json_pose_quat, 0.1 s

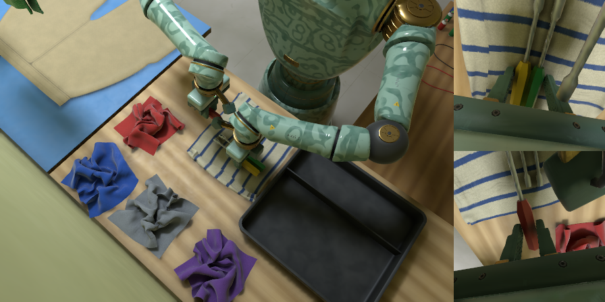R 496 -50 87, -1 -4 -100, 100 0 -1, 23. L 518 99 18, -1 1 -100, -100 1 1, 49. Base. Camera 856 304 933, -32 -26 -91, -65 76 1
{"right": {"position": [0.496, -0.050, 0.087], "rotation": [0.012, 0.706, 0.707, -0.017], "gripper": 0.023}, "left": {"position": [0.518, 0.099, 0.018], "rotation": [0.001, -0.705, 0.709, 0.005], "gripper": 0.049}, "base": [0.000, 0.000, 0.000]}

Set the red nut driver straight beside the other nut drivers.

{"right": {"gripper": 0.007}, "left": {"gripper": 0.056}}
